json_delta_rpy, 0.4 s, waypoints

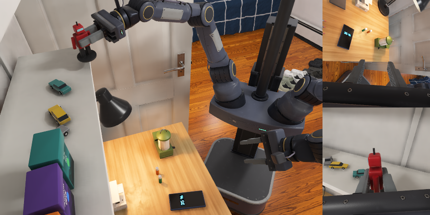R 643 -495 1416, 91 -39 -15, -37 -92 15, 23. L 571 22 1098, -12 -76 -64, -58 -48 66, 48. Camera 1092 22 1707, -65 -38 -66, -46 88 -5

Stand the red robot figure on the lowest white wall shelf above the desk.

{"right": {"position": {"x": 2.2, "y": -86.3, "z": -17.3}, "rotation": {"roll": 4.9, "pitch": -5.6, "yaw": -11.2}, "grip": 0.01}, "left": {"position": {"x": 0.1, "y": -0.2, "z": -0.1}}}
